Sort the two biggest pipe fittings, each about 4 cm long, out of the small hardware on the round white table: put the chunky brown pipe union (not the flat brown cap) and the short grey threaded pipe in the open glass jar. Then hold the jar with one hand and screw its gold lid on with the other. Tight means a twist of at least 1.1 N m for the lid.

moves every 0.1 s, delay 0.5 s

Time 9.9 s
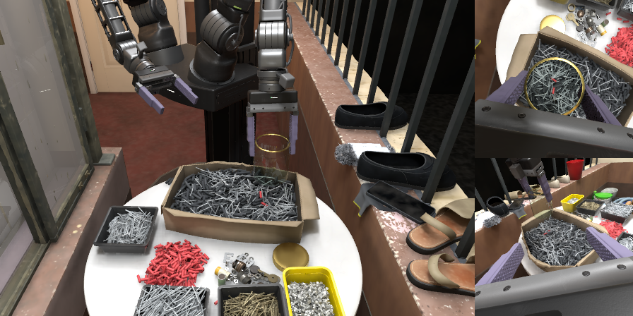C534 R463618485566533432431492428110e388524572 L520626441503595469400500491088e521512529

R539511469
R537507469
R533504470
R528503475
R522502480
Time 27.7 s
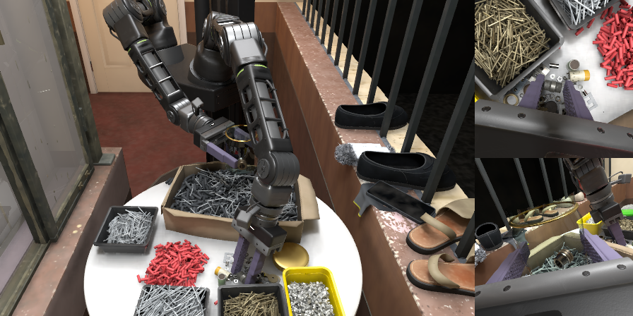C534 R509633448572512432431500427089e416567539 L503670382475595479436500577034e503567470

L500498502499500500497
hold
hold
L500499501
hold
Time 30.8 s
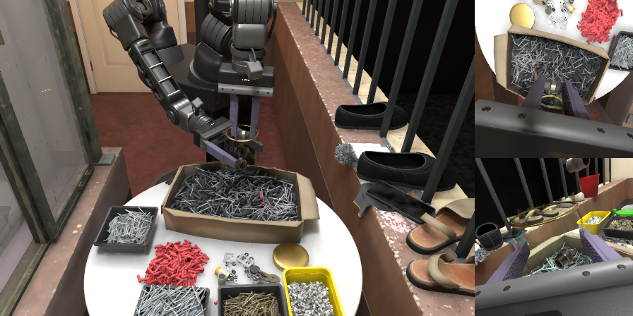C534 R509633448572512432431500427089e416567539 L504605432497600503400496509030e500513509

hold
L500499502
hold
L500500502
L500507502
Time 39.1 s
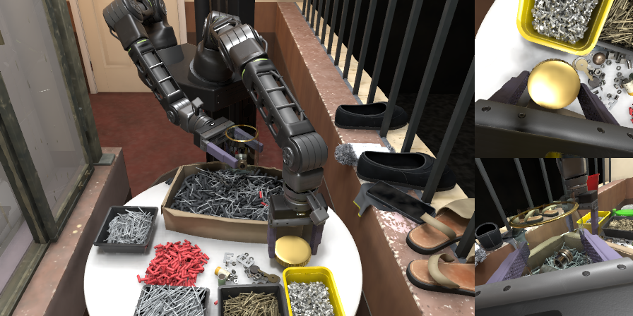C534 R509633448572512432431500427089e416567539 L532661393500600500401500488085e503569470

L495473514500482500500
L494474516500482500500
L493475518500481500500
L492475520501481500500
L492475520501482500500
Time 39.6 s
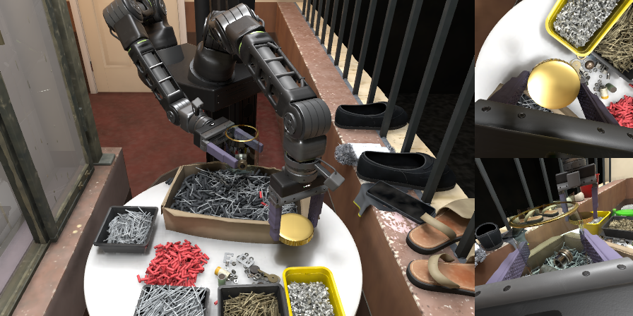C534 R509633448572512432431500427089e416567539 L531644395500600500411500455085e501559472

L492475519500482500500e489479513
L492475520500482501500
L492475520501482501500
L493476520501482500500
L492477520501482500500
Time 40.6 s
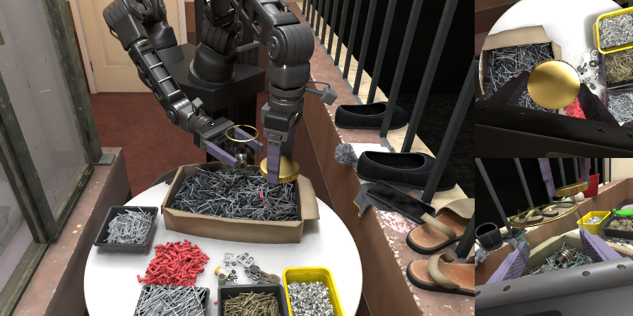C534 R509633448572512432431500427089e416567539 L523617414500600500463500407085e490528488

L492493528500482500500e503484525
L491496530501482500500
L491498531501482500500
L492500530501483500500
L492500528501484500500
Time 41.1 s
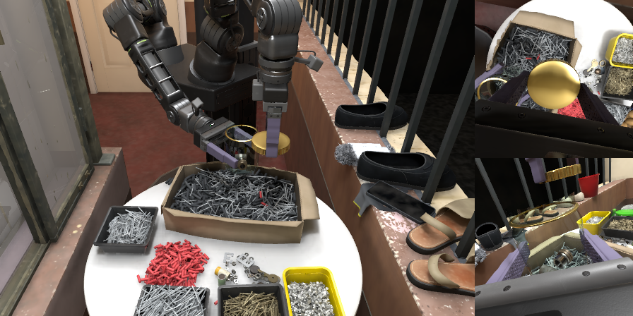C534 R509633448572512432431500427089e416567539 L519609426500600499497499400085e490517502

L494499521500488500500
L496499514500493500500
L498499508501497500500
hold
hold
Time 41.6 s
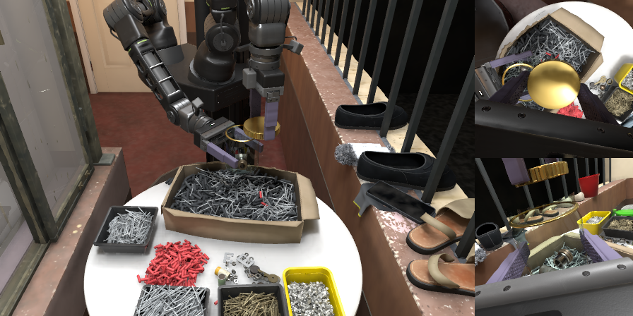C534 R509633448572512432431500427089e416567539 L515609442500600500531500405085e492509516

L500499501500483500500
L500498501499466500500e486503494
L500498501499461500500
L499499503500463500500
L494500505500478500500
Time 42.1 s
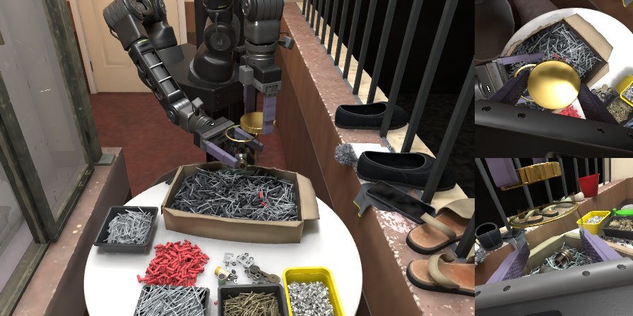C534 R509633448572512432431500427089e416567539 L513609447500600500541500409085e484508520

L488500509
L481500513
L477502515
L484506511
L493509506e502500501
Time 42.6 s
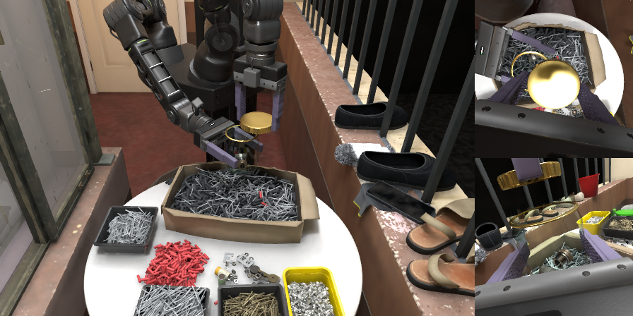C534 R509633448572512432431500427089e416567539 L513609447500600500585500447085e476510517

L498507503
L499501502500499501500
hold
hold
L500500501
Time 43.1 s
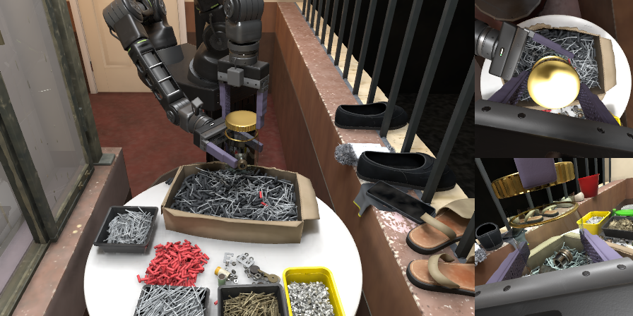C534 R509633448572512432431500427089e416567539 L504611452501600500586499448085e468510522

L501502501
L501503501
L500504501
L499506502
L500506502
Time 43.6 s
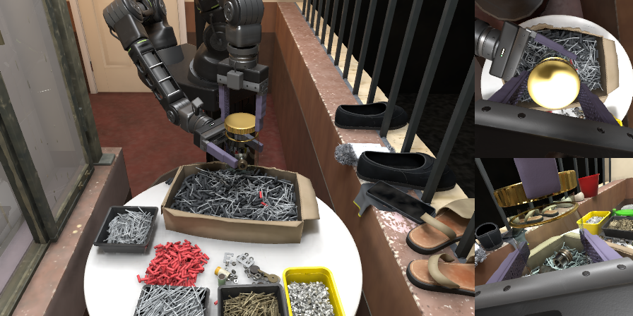C534 R509633448572512432431500427089e416567539 L504612453499600500586501449085e469510522

L500503502
hold
hold
L499500502500521500500
L500500502500542500500
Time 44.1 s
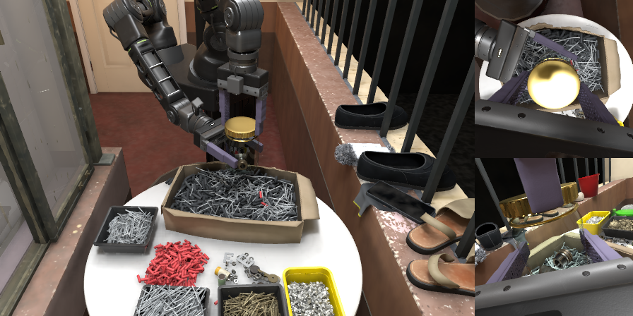C534 R509633448572512432431500427089e416567539 L504615452500600500586500449085e469510521

L500500502500549500500e530492506
L500500502500549500500
R500498501 L499500502500549500500
L499500502500550500500
L500500502500550500500e526498503
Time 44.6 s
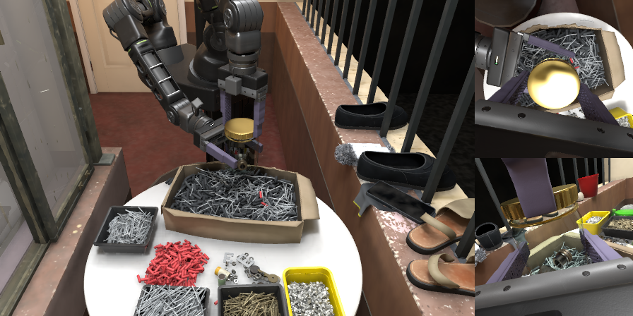C534 R509633448572512432431501427089e416568539 L504616452500600500573500431085e471509521

L500500502500549500500
L500500502500549500500
L499500502500548500500
L499500502501548500500
L500499502501549500500
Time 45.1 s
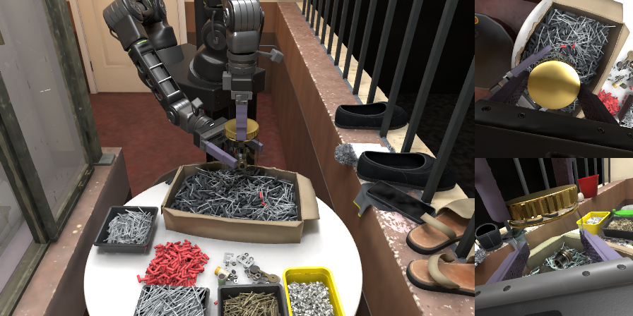C534 R509633448572512432431501427089e416568539 L504616452500600499487500401085e484506524

L500499502500549500500
L500499503500549500500e502500500
L500500503500548500500
L500500502500548500500e502501499
L500499502500549500500
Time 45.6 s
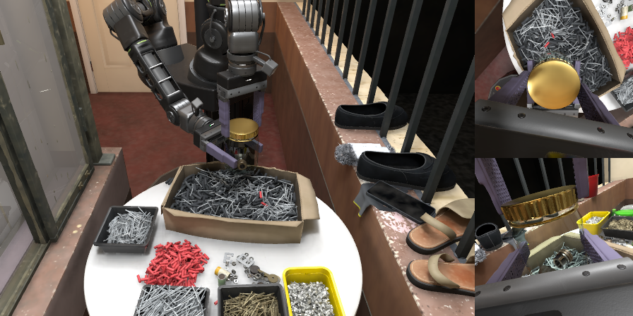C534 R509633448572512432431501427089e416568539 L504616452500600500412500452085e493506526

L500499502500549499500e500500499
L500499502500549499500
L500499502500548500500e501500498
L500499502500548500500
L500499502500547500500e501501499
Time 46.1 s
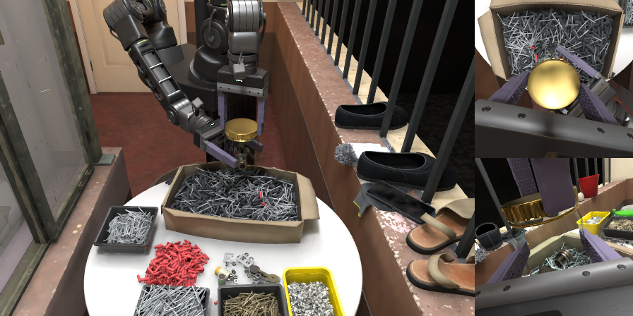C534 R509633448572512432431500427089e416568539 L504616452500600499410500543085e494506526

L500499502500539500500
L500498502500529500500e499500499
L500498502500525500500
L500499502500525500500
L500499502500527499500
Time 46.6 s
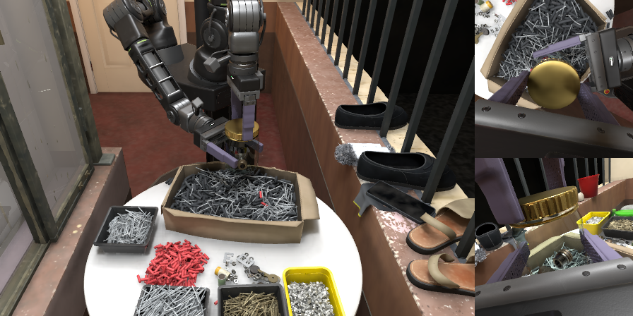C534 R509633448572512432431500427089e416567539 L504616452499600500482500598085e495506526

L500499503500527499500e499500499
L501498503501522500500
R500499501500500500500 L500499501500497500500
R500499501
hold
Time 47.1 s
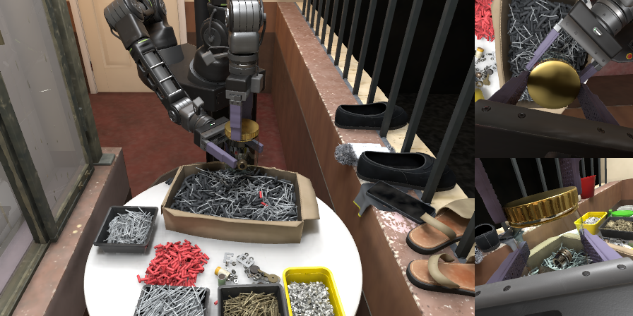C534 R509633447570512429429500430089e417567539 L504616452499600499533501594085e495506526

hold
hold
R500498500499503500521
hold
hold
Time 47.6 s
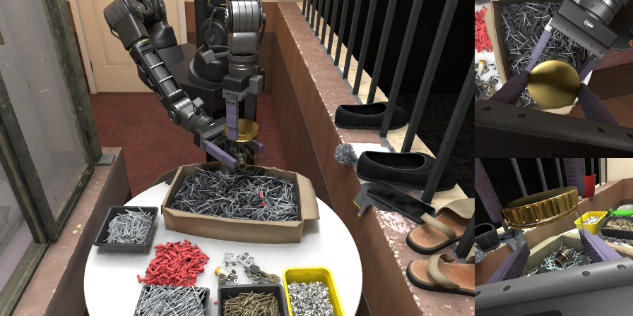C534 R509633447570513430430500429089e417567539 L503616452500600499545501590085e494506526

hold
R499499501
hold
hold
R500500501500500500500 L506497496
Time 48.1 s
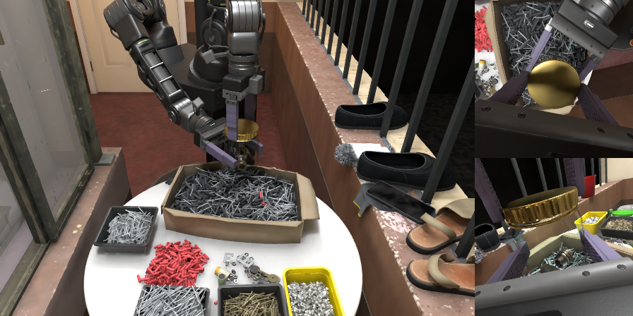C534 R509633447570512430430500429089e417567539 L504616452500600499544501590085e494506526

L513498489
L523499481
L532498474
L539498470
L542499470e547525480
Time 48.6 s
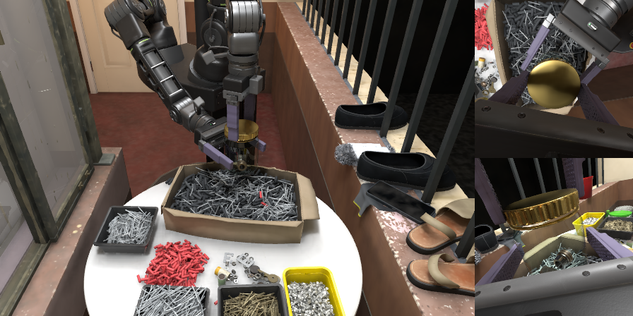C534 R509633447569512428428500431110e417567539 L504616452500600499542501591085e494506526

L543499471e543528481
L544499472e539531481
L547500473e533533480
L545501473e526535478
L545501473e521537476
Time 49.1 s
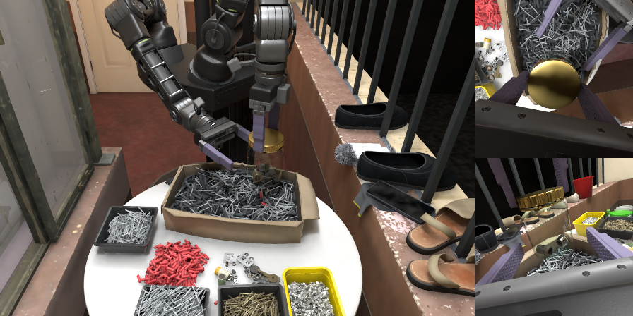C534 R509633447569512429428500431110e417567539 L521616438499600500542500591085e512512517

L544502473499501499500e515540473
L538510477e510540473
L530520482e504537475
L519532489e503530481
L508541494e505525489
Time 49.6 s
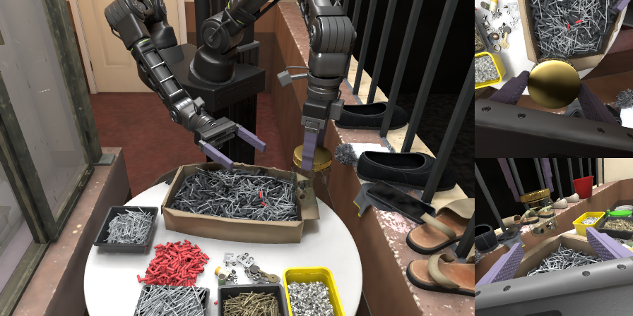C534 R509633447569512429428500431110e417567539 L546617422499600500542500591085e532530505

L502540498
L499533500
L499521501
L499513502500500500500
L499508502
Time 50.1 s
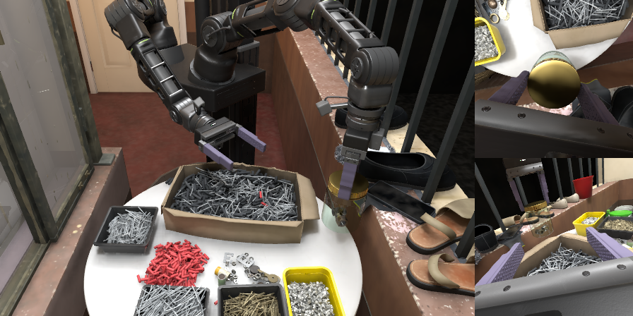C534 R509633447569512429428500431110e417567539 L563630411500600500542500591085e537550492

L499506501
L499503501
hold
hold
hold
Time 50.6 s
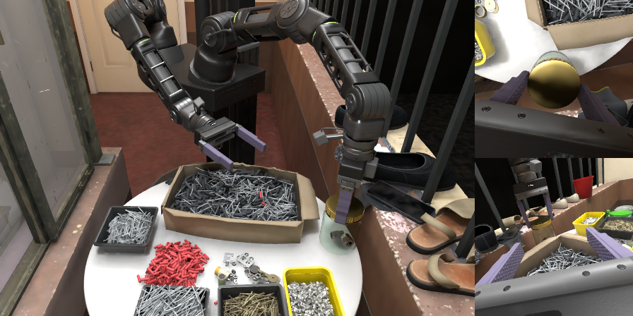C534 R509633447569512429428500431110e417567539 L563645411500600500542500591085e540558491

hold
R500498502
R499498503
hold
hold
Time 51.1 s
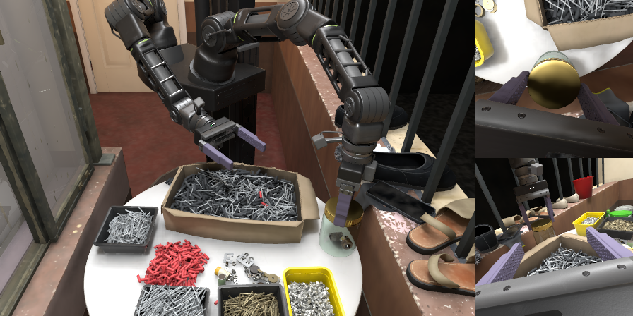C534 R509633447569512429428500431110e417567539 L563647411500600500542500591085e540559490

hold
L500498501
hold
hold
hold
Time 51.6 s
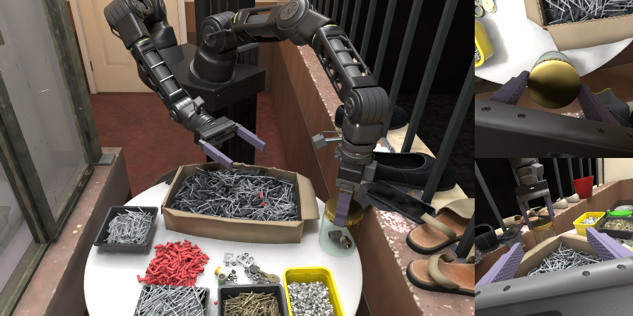C534 R509633448569512429428500431110e417566539 L563647411500600500542500591085e540559490

hold
hold
hold
hold
hold
L500499502500500500517
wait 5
L500497501
